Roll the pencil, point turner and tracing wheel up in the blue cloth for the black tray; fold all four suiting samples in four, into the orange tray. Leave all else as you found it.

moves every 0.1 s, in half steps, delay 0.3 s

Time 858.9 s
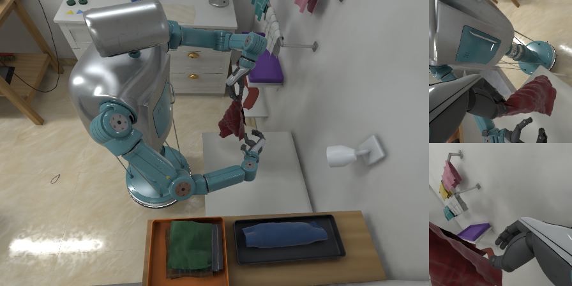C560 R560718390464537586592500539026t515526624i521567626m504568626e490692319 L540680408534585460593474524000t515457624i520448626m505452626e523667484

L499500498
hold
hold
hold
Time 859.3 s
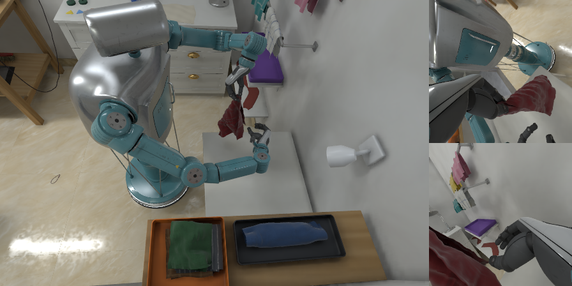C560 R563714394456541580588500548026t515526624i521567626m504568626e495687324 L540680408533585460594474523000t515457624i520448626m505452626e523667484

hold
hold
hold
hold
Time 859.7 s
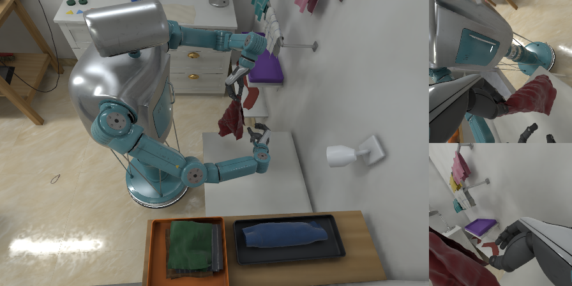C560 R563714394456541580588500548026t515526624i521567626m504568626e495687324 L540680408533585460594474523000t515457624i520448626m505452626e523667484

R492508508
R486514517
R484518522
R484516522
